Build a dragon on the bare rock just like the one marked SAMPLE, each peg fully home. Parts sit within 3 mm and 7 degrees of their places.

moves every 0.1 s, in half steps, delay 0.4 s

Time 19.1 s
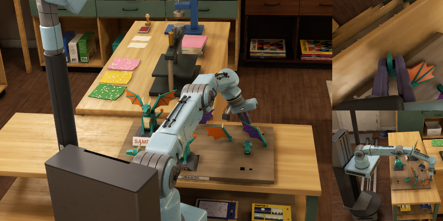C528 R570761719540591491583459461011e518697651

R478444458502492501500
R472454449501492498500
R467462441501490498500
R463470434503488499500
R460482424503486499500
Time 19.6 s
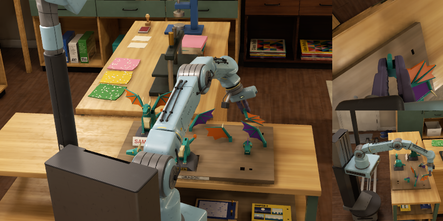C528 R567745714540591493584460464011e515675647

R457492417503484499500
R455502414503484499500
R451512409504484498500
R450522406504484498500
R450530406502484497500
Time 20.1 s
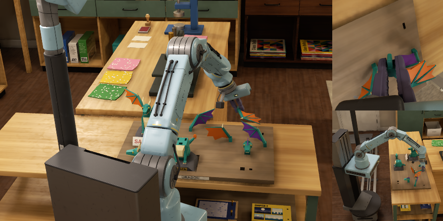C528 R558736697542591500587460472011e507648634

R456536412502484497500
R457538417502486497500
R462542428501488498500
R465544438501490498500
R472542445501492498500
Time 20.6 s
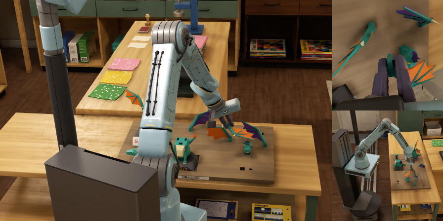C528 R546740672543590511590459484011e496632623

R479536457499492497500
R488526472499494497500
R493514488501498498500
hold
hold
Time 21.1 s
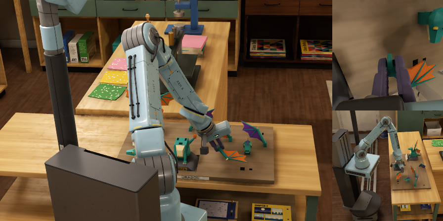C528 R536751653543589517590458493011e473638630

hold
R502510501498502499500
R503518502
R502518501498502499500
R500512500
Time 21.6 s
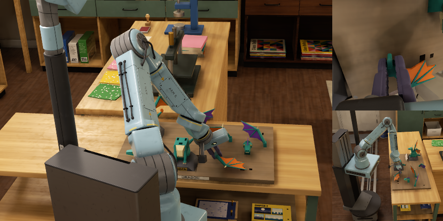C528 R534755649544588519590456495011e466644633

R500510500
R500508500
R500504500
hold
hold
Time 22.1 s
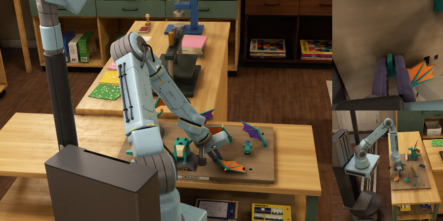C528 R534759650545588517589456494011e465647636

R500502500500500500512
hold
hold
hold
hold
hold
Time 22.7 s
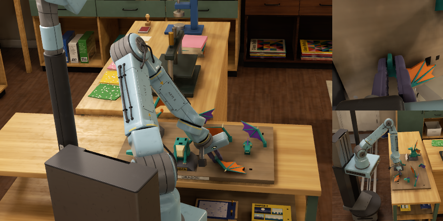C528 R534759650545588517589456494014e465648637

R497504501
R494506501
R493506500
hold
R491502499
R487492498
R487484498
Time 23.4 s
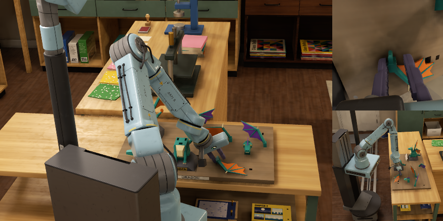C528 R534759650545588517589455494023e464649637

R489478495
R489478495
R489476495
R488472497
R486466495
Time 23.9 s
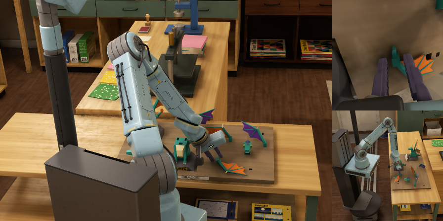C528 R531757649545588517589456494023e463646635

R488472497
R494486498
hold
hold
hold
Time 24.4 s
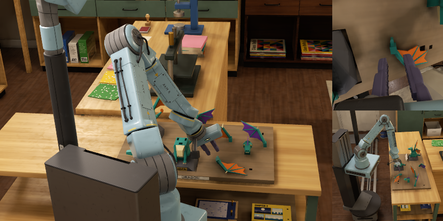C528 R528749648545588517589456494023e463638627

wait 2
Re506498487
hold
R500498500e511498481
Re511496476
Re514498473
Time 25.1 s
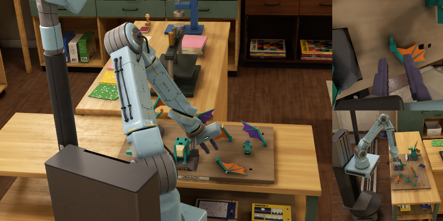C528 R528748648545588517589456494023e463636625

Re516498470
Re518500466
Re520500463
Re521502461
Re524504458
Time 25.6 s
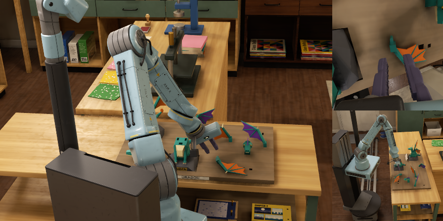C528 R528748648545588517590456494023e466635620

Re524508454
R501498503e524510454
Re522512454
Re520516456
Re518518456
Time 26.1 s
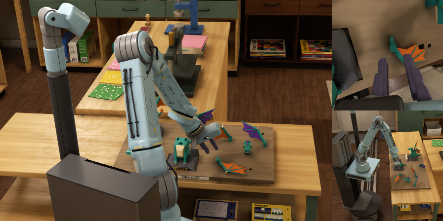C528 R528748647545588517589456494023e471636610

Re516522458
Re514524459
Re513526460
Re511528462
Re508528464
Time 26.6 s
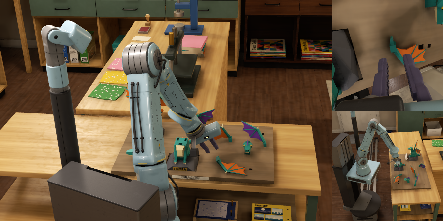C528 R528748648544588517590456494023e477640597

Re506530466
R501500503e507530468
Re507532468
Re507534468
Re506534470
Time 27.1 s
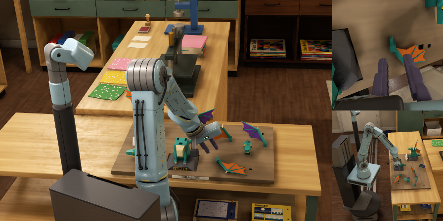C528 R528748647544588517590456494023e480647586

Re505534472
Re504536473
Re502536475
Re504536476
Re504532481
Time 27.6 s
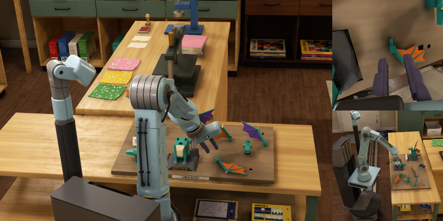C528 R528748648544588517590456494023e482656577

Re503526485
R499502502e503522488
Re501520491
Re500518493
hold
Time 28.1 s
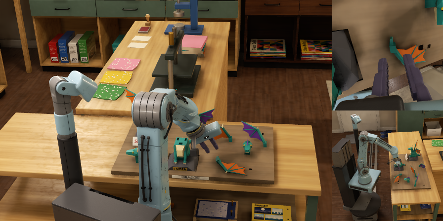C528 R528748647544588517590456494023e483666571

Re502510494
hold
hold
hold
hold
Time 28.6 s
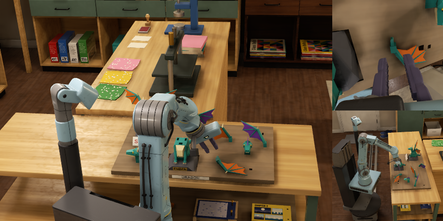C528 R528748648544588517590456494023e483671568

R508494488502488511540
R516486477504478522540
R521486466508472527540
R518492466510468528540e519502450
R520494463511466530500e525504456
R521500466514466529500e526504465
